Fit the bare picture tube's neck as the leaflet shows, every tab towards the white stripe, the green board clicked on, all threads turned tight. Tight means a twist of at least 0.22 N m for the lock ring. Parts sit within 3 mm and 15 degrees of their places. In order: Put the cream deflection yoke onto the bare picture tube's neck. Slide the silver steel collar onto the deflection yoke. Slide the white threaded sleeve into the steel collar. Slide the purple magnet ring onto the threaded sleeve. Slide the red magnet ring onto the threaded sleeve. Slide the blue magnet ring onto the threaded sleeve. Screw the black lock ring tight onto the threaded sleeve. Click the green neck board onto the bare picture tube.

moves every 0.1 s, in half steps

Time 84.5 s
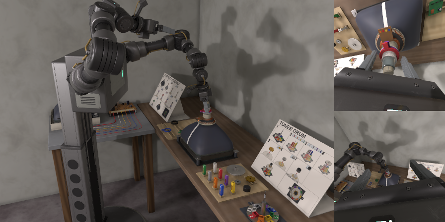C522 R499535571571529564568492428110e456540472 L559656651522598498513499599068e523563703

L500484500
L500464500
L498438501
L491422505
L474430527500504500500
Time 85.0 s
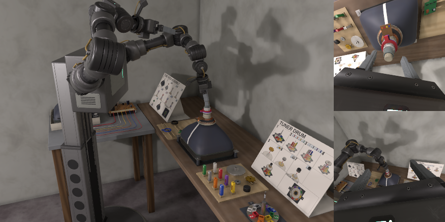C522 R499535571571529564568492428110e456540472 L558643651522598498514499599068e521556705

L451452552500508500500e464464564
L432484572500512500500e457482582
L425508581500512500500
L424532579500514500500
L428548576500514500500
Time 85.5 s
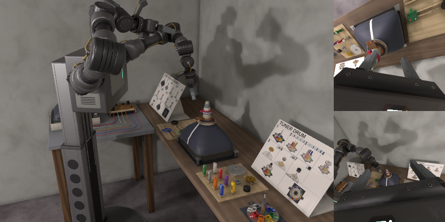C522 R499535571571529564568492428110e456540472 L541643670523597496524499597068e511554725

L434564569498514501500
L440574563498512501500
L445582559500512500500
L447586553500512500500e460558553
L449588553500514500500
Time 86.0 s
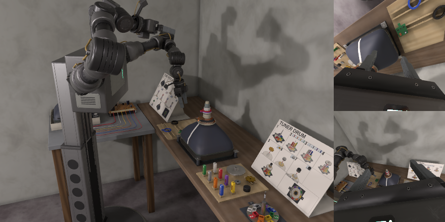C522 R499535571571529564568492428110e456540472 L526663685522597492535499594068e500569743

L449588553500514500500
L447586553500512500500
L447588553500512500500
L449586553497512499500
L449586553497512499500
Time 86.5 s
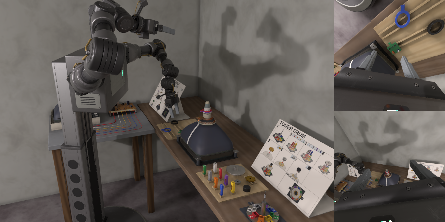C522 R499535571571529564568492428110e456540472 L513686699521597489545500589068e485584756

L449584553499512498500
L450582550500512500500e438538529
L458570543500512500500
L464558536500510500500
L477538525499506498500
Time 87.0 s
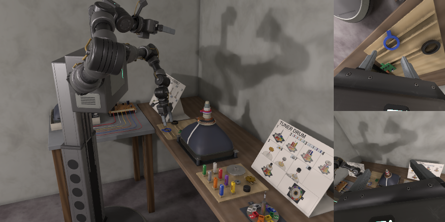C522 R499535571571529564568492428110e456540472 L502704710520597488554500584068e471593762

L486522514
L493510505
L498504501
hold
hold
L499514498500502500500
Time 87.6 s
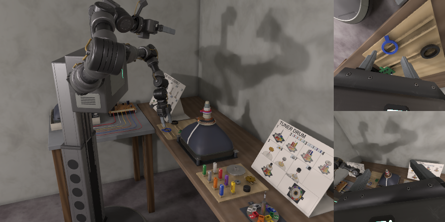C522 R499535571571529564568492428110e456540472 L501706711520597487554500584068e470593762

L501526497
L501536497
L501536497
L499532498
L500524500e502518495
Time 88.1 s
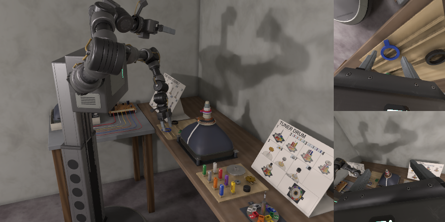C522 R499535571571529564568492428110e456540472 L501715711520597487555500584068e474598760

L500514500e497512499
L500508500
hold
L502502499498500501500
hold
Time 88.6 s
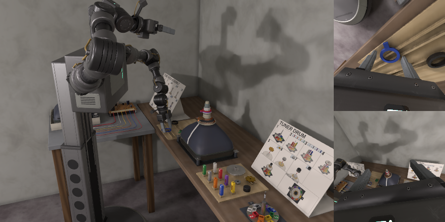C522 R499535571571529564568492428110e456540472 L501716711520597487555500584068e474600759

L500502500498500501478
hold
hold
hold
hold
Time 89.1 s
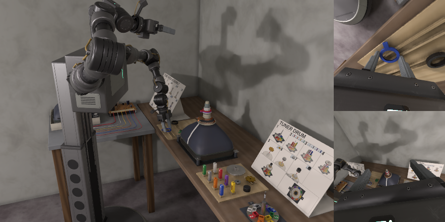C522 R499535571571529564568492428110e456540472 L501716711520597487555500584053e473600760

hold
hold
L499502498500500500490
hold
hold
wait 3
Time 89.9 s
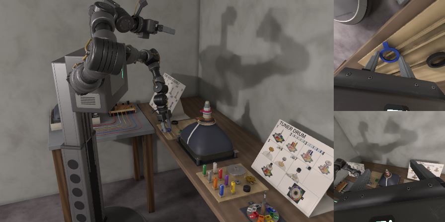C522 R499535571571529564568492428110e456540472 L501716711521597487555500584052e474600759

L500488500
L502470499
L510440492
L515418484501498502500
L529408468501492504500
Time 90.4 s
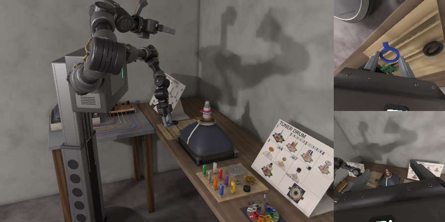C522 R499535571571529564568492428110e456540472 L503703709520597487554500584052e471595762

L542410457502490506500
L550412450505488507500
L550410452505488507500e571468468
L550410452505488507500
L549412452505490507500
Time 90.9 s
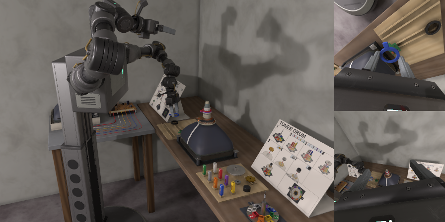C522 R500535571571529564568492427110e456540472 L515680697516598492545500589052e484587756

L548412451503488508500
L548412451502488506500
L549410448502488506500e565436444
L547412449504490505500e563414439
L550412450505490507500e556406433
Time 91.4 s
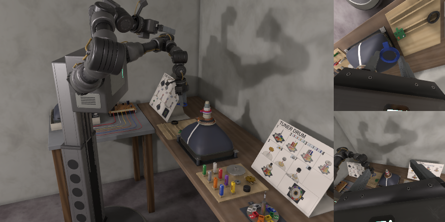C522 R499535571571529564568492427110e456540472 L527658684512599495536500593052e500572743

L550414450503488508500e544412435
L552418445502488506500e538416431
L557428441502488506500e538428424
L563444434502488506500e540436411
L571458427500486506500e540448405
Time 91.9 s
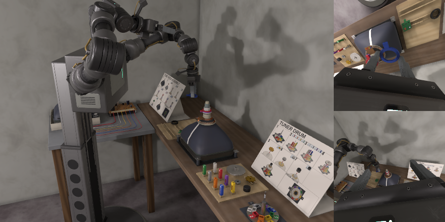C522 R499535571571529564568492427110e456540472 L542639669506600498525500597052e511552724

L572476424500488506500e543474401
L571490425502488506500
L562502437501490504500
L550508450501492502500
L533508467499496503500
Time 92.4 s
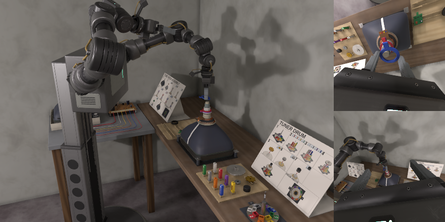C522 R500535571571529564568492427110e456540472 L558638652502600500516500599052e521550700

L520506480
L509504490500498500500
hold
hold
hold
hold
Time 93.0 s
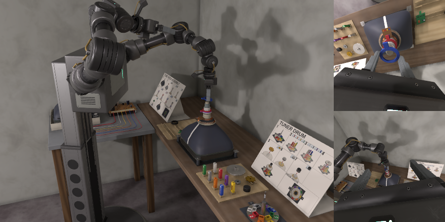C522 R499535571571529564568492428110e456540472 L560639650501600500515500599052e522551696

L499508503
L499518503499498498500
L498532501
L498538501
L500538500
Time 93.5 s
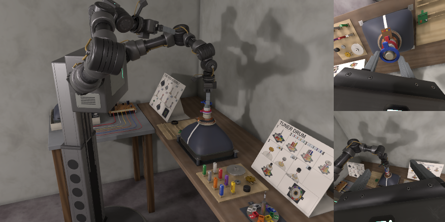C522 R499535571571529564568492428110e456540472 L560645651502600500514500599052e523555697

L500532500
L500524500
L498518501e502506495
hold
L496502499
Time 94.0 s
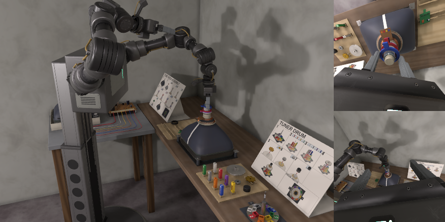C522 R499535571571529564568492428110e456540472 L560650651502600500514500599052e524558696

L494500500
L492502503501500497500
L494504502500500487500
L494504502498500477500
L496506501495500474500
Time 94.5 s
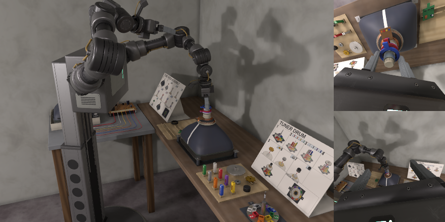C522 R500535571571529564568492428110e456540472 L559651651514599499514499599052e523558700

L498506501496500476500
L500510500497500486500
L502514499
L503516501
L502514499
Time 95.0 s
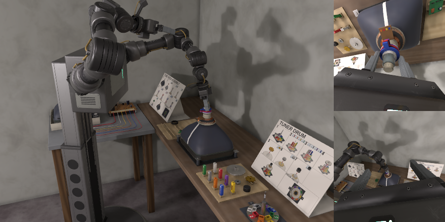C522 R499535571571529564568492428110e456540472 L559654651522597497514500599052e523561704

L500508500
hold
hold
hold
L498500501500500500516
L498498501
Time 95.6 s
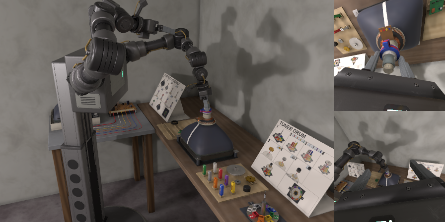C522 R499535571571529564568492428110e456540472 L559655651522597497514500599057e523561704

hold
hold
hold
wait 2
R503502508500498500500 L501484502
R506506517500492500500 L501464502
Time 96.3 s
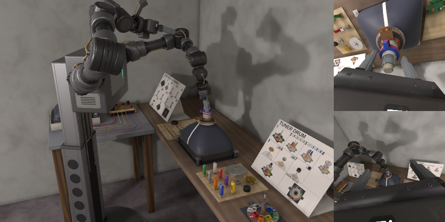C522 R499535571571529564569492428110e457540472 L559654651522597497514500599068e523560704

R514512539500484500500 L499438504e486456509
R523518562502476499495 L494426513500502500500e479446518
R535526583504470501500 L477436542501508502500e468454548
R543532599508466499492 L462458576499516504500e457474580
R549534604514466497500 L453484598500522506500
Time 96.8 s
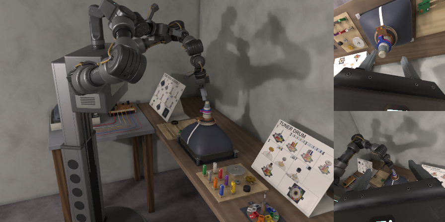C522 R506540588555527579583493444102e473549479 L555638658521598496520500598068e516550714

R554536602518470496497 L449500606501524508500
R559540591520476497500 L449516604503524508500
R561544580522484496497 L448528598502524506500
R564550570524490496500 L449544593504524505500e444534580
R565556568524496496497 L452556590504524505500e448538568
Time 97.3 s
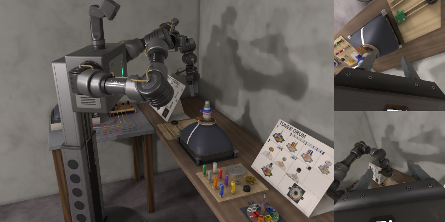C522 R522551611540510591592499460096e493576494 L542643685515599493540500591068e501556739

R567566561523502498500 L456568584505522507500e454544560
R567574556521508499500 L457574582503522508500e454554555
R564582547518512498500 L459578579502522506500e451562552
R558588543515514499495 L461578578504522505500e448566551
R552592536511516500500 L459576579504522505500
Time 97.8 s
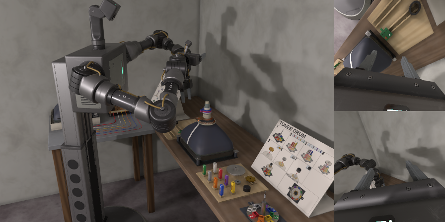C522 R539571624545495589589504455088e497607510 L531662706509599493558501581068e489570753

R548596533509520501500 L459576581504522505500
R541604530507522502500 L459576579503522503500
R535608526503522501496 L459576579505522502497
R525608523499520503500e474554529 L461576578505522502500e459540521
R520612520497522503500e453580545 L461578578506522504500e464538518
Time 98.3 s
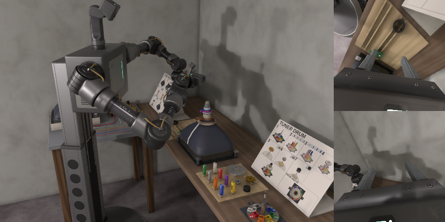C522 R549597632560492579580508440084e490631522 L521682726504600496573500569066e477581760

R513614519495522504500 L463580573506522504500
R503618520494522507495 L468580563505522502500
R495614517491520505500 L476576545504520501500
R490616512489520506500 L486566526503516501500
R483616511488520507500 L495548510503510501500
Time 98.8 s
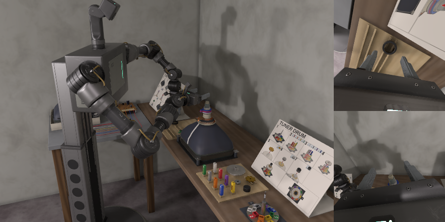C522 R550627637574501567567506426079e475651534 L514702740501600499584500554065e475588761

R476612511486518507497 L499528503503506501500
R470602511486516507500 L500514500
R469584509488514507500
R474562505491510505500
R482540502492506503500
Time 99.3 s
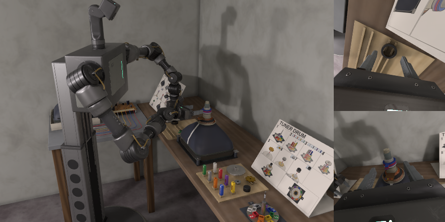C522 R543651639582512556556501417076e463661542 L514706741500600500585500552065e477590759

R491524499496504501500 L499500498
R494514500
R498506501
R498500501498500501500
hold
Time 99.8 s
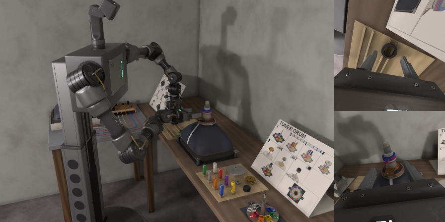C522 R541655639583514554555500416076e461662543 L514706741500600500585500552065e477590759

R500498500500500500500
hold
hold
L500512500
L500524500
L498532501
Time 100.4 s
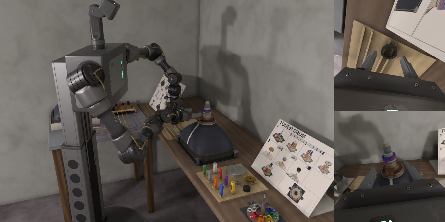C522 R541654640583514554555500416076e461662544 L513709741500600500585500552065e478591759

L500534500
L500530500
L499522498
L500512500
L500506500
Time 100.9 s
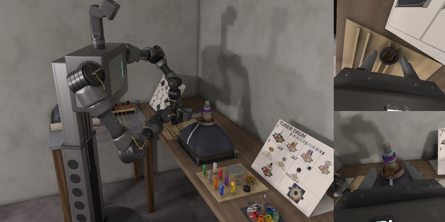C522 R542654640583514554555500416076e461662544 L514715741500600500585500552065e481595757

hold
hold
L499500498500502500480
hold
hold
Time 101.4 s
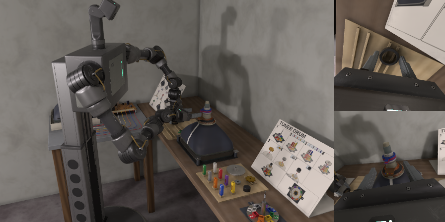C522 R542654640583514554555500416076e461662544 L514716741500600500586500552051e481595756

L500500500
L500500500500500500492
hold
hold
L500500500500500500504
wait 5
L500486500
L499468498
L504440488499498498500
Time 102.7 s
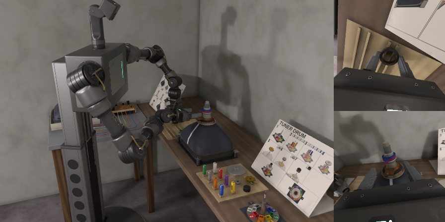C522 R542654640583514554555500416076e461662544 L514713741500600500586500551050e480594757

L511422477
L520414456497498499500
L529416440498496501500
L535418432497496499500
L536420429496496499500
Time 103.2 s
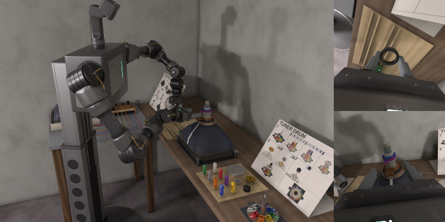C522 R542654640583514554555500416076e461662544 L519692729502600498584499554050e478586759

L535420427496496499500
L533420428497496499500
L533420428497496499500
Re502500499 L536420429496496499500e544466473
L536422429496496499500
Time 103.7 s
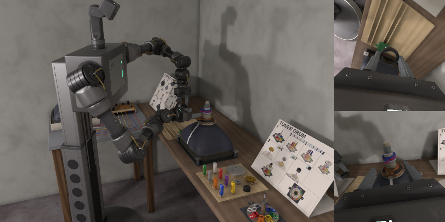C522 R541654640583514554555500416076e461662544 L528672711503600495582500557050e487579755

L534420430497496499500
L533420428497496499500e545454465
L535420427497496499500e547436455
L535420427497496497500e543428450
L537422427497496497500e539432450
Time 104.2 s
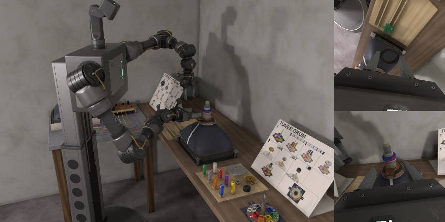C522 R542654640583514554555500416076e461662543 L537651693505600493580500560050e498566744

L538432422497496499500e540434441
L540440417496494499500e542442434
L546452411495496498500
L548464406497496497500
L548482404497496497500
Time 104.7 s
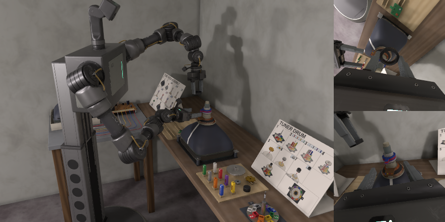C522 R542654640583514554555500416076e461662543 L548637671507599490577501563050e509553727

L545494407497496497500
L539504420497496497500
L530508438
L521508458497498499500e518500462
L514506476
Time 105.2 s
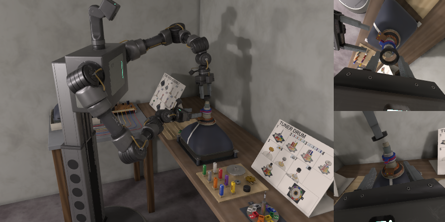C522 R542654639583514554555500416076e461662543 L557637653509599489576501565050e518553710

L507502489
L501502497499500498500
hold
L498500501
hold
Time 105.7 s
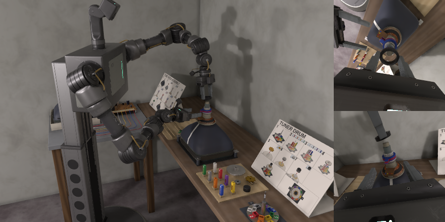C522 R542654640583514554555500416076e461662543 L558638651510599488575500566050e519553709

L500506500501500502500
L500516500
L500530500503500503500
L500538500
R505500502 L499538498
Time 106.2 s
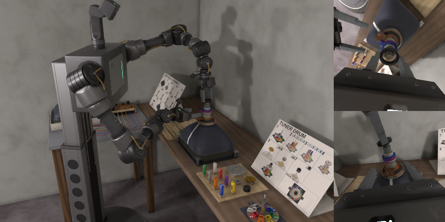C522 R542654639583514554555500416076e461662543 L558643651508599489575501566050e520556708

R514502508 L499532498
R525504516 L500526500
R534506524 L500522500
R543508529 L500514500
R548508532 L501506497
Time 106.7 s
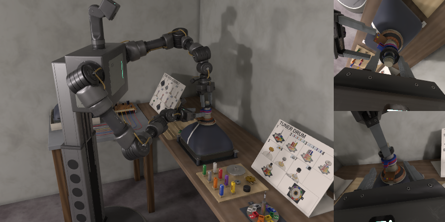C522 R549656644583514554555500416076e465659549 L558650651508599489575501566050e522561707

R547506530 L503502497
R542504527 L504500494
R534506522 L503502497503500503500
R525504516 L501502497512500510500
R517502511 L499504498518500515500
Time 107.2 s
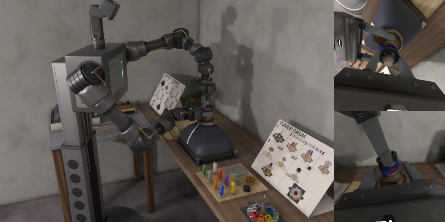C522 R559657651583514554555500416076e471655557 L559650651505600493575501566050e523561703

R510502505 L499504498518500515500
R504502501500500500469 L498506501513500512500
L499508503
L497508503
hold
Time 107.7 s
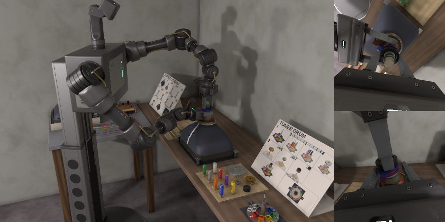C522 R560657651583514554555500416059e472654558 L559652650497600502575501566050e525561694

hold
hold
hold
hold
R502500499500502500490 L499504503501544502500e499488492
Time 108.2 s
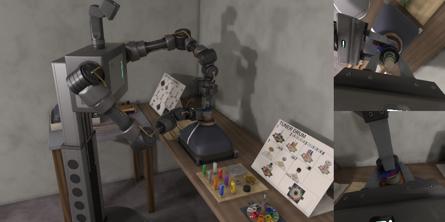C522 R560658652583514555555500417052e472654558 L559652650498600501577501564049e525561695

L499504503499588503500
L499504503499612503500
L498504501499614503500e497478486
L499504503499612503500
L499504503497614503500e500494494
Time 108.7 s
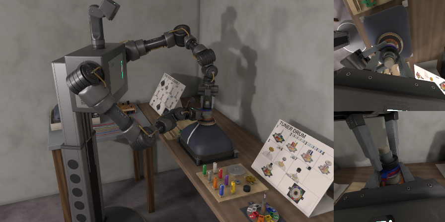C522 R560657652583514554555500416052e472654558 L558652650498600502597503474049e524555692

L499504503497614503500
L499504503499614503500e502506499
L499504503499612503500
L501504502498614505500e501504497
Re506496493 L501504502498614505500
